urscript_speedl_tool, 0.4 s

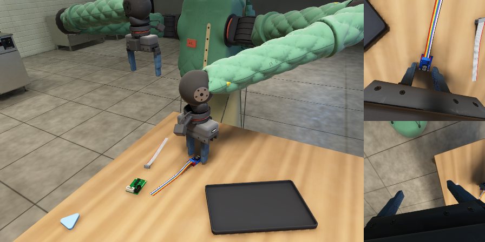R -144 270 829, 0 100 0, 82 0 -57, 110. L 26 436 541, 0 100 0, -70 0 71, 40. Camera 456, -2 51 86, 100 4 0

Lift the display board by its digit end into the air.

speedl(in_tool([0.000, 0.000, 0.000, 0.00, 0.00, 0.00]), a=5) # right
rq_move(0) # right
speedl(in_tool([0.001, 0.000, 0.017, 0.00, 0.00, 0.00]), a=5) # left
rq_move(162) # left
